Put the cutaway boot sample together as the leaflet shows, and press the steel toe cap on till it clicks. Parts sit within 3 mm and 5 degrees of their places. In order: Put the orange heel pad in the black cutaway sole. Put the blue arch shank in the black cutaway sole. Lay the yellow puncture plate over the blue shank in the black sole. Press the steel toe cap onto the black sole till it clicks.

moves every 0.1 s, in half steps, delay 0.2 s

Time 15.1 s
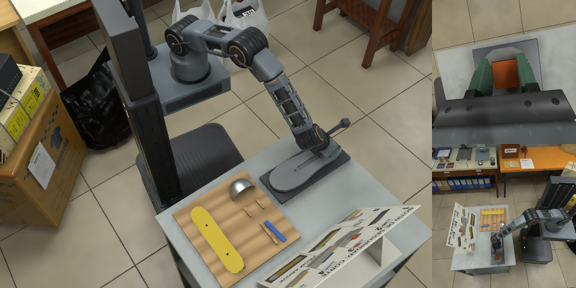C555 R589811466555576535555500416039e515721494

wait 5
R501502503
hold
hold
R500488500500500500500
R498476495498502499500
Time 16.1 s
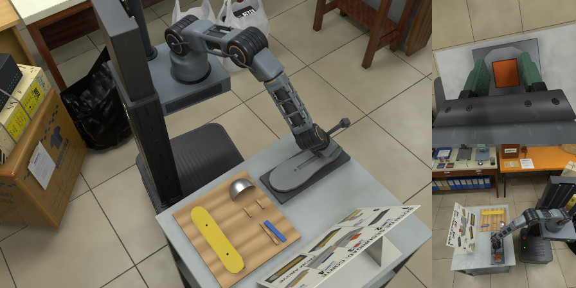C555 R589811466555576535554500416050e515721494

R488466481498512499500
R478466467499520502500
R469470451499526504500
R461476442500532506490
R458482439500534506500
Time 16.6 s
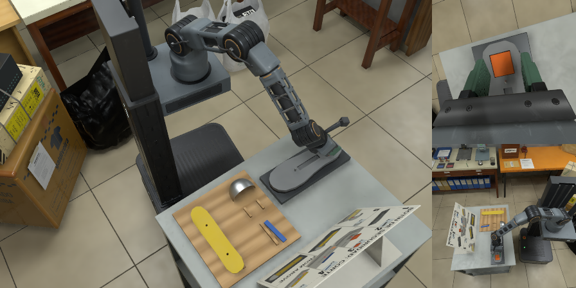C555 R585803459558577527543499410050e510714495

R458488439501534504500
R459490437499534504500
R457492436499534504500
R456492438499536502500
R457494436499536502500
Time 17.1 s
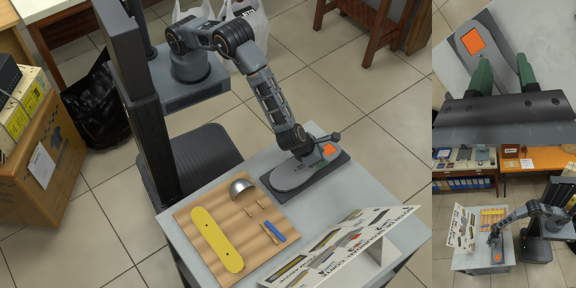C555 R573800442560579507511501401040e503710492

R455496435499534502500
R455498435499534502500
R455498435497534501500
R455498435498534499500
R453500435498536499500
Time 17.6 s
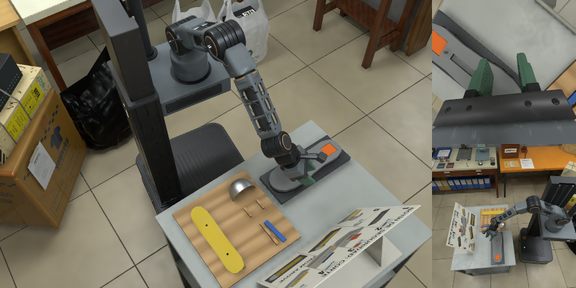C555 R562799426559580489481501402040e498709489

R454500433496536499500
R453500435497534497500
R452502432497534497500
R452504432497534497500
R453506435496534494500
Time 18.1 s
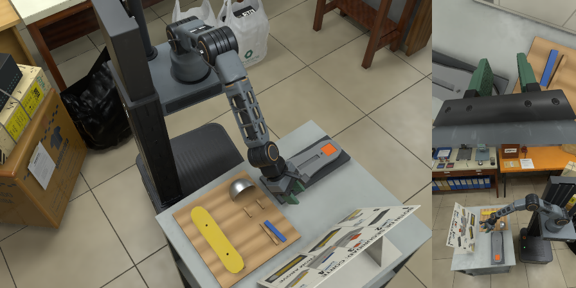C555 R549799407554578469451500413040e493711485

R457508440496530494500
R463510449495526496500
R472508460496520499500
R481508474499514497500
R489506488499508497500
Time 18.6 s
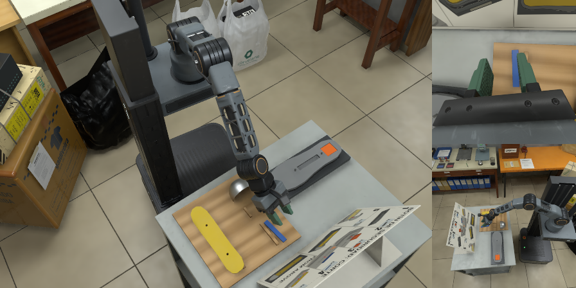C555 R538801391546575453428500430040e489716480

R497504497
hold
hold
R506502494499500502486
R513504488
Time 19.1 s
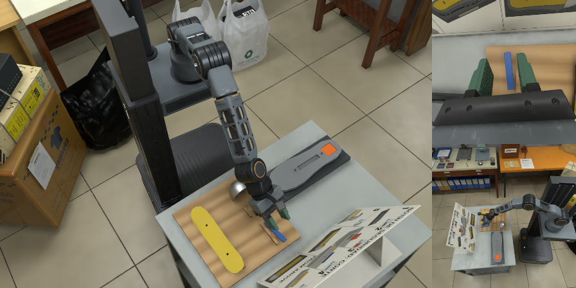C555 R536802388545574450425500434040e488718479

R522512480500502500500
R526518473
R530530470500504500500
R528542474
R519550483
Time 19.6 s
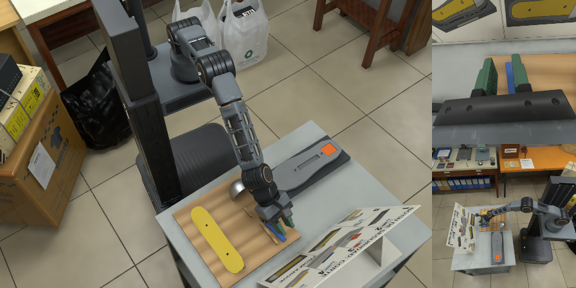C555 R541805383543575449424500435026e491725477

R508548490
R503536497
R502526501
R500516500
R500510500
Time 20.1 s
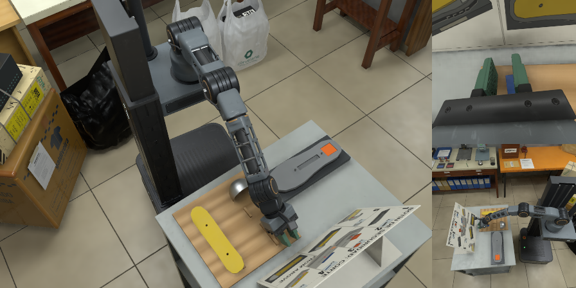C555 R544817380543575449423500436026e493741474

R500506500
R500502500
hold
R500498500500502500500
hold
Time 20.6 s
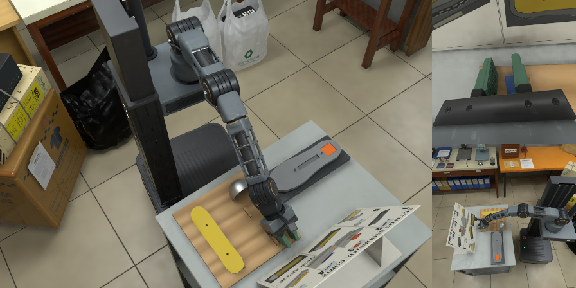C555 R544819380543575449423500436026e494742474

R500500500
hold
R496500505
R495500509
R490500516
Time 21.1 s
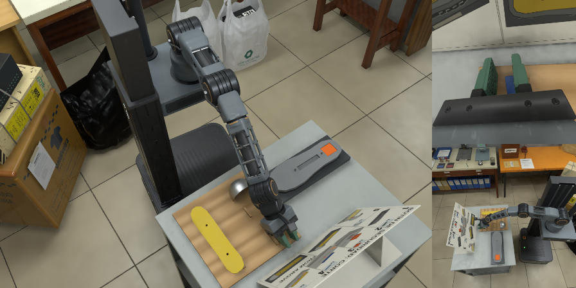C555 R544819380542575449423500436026e494741474

R486502523
R480504527
R479504529
R482504528
R485504524
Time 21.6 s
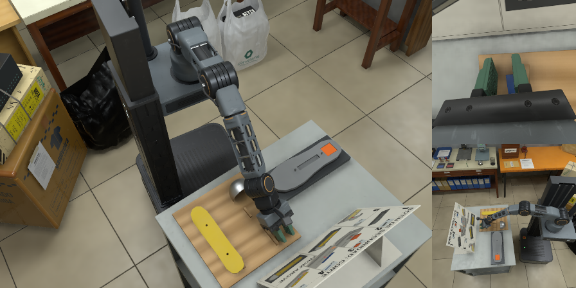C555 R540818386543574448423500436026e492733475

R488504517
R492504512
hold
hold
hold
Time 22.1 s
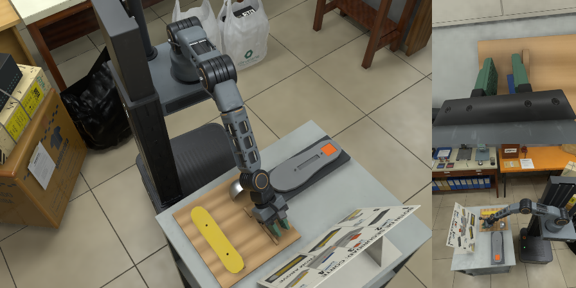C555 R538818389543574448423500436026e492729476

R499504502502500501481
hold
hold
hold
hold
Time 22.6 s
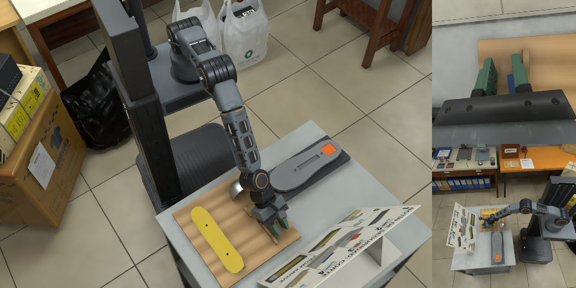C555 R538818389542574448423500436024e492729476

hold
hold
hold
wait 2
R500492500500500500533
R497484501
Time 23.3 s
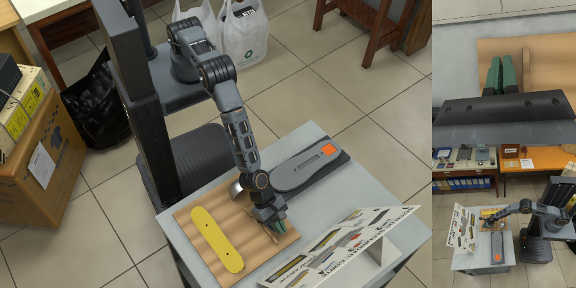C555 R538819389542575449423500436003e492729476

R491476507
R485474514
R475480523500498500500
R468488531
R467498535
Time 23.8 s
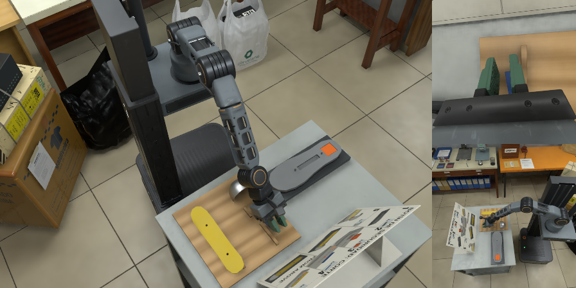C555 R536814391542575449423500436024e490724477

R467506533
R474514525500498500500
R484518516
R493520508
R496518505
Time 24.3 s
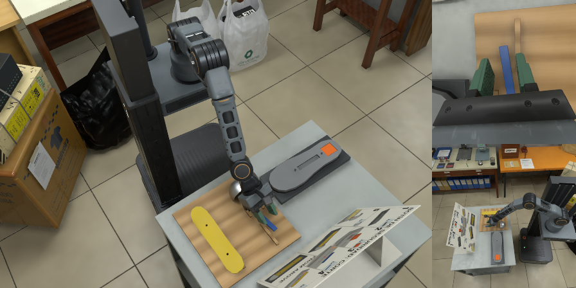C555 R527815399543574449424500435036e486717479

R499514502
R500510500
hold
hold
hold
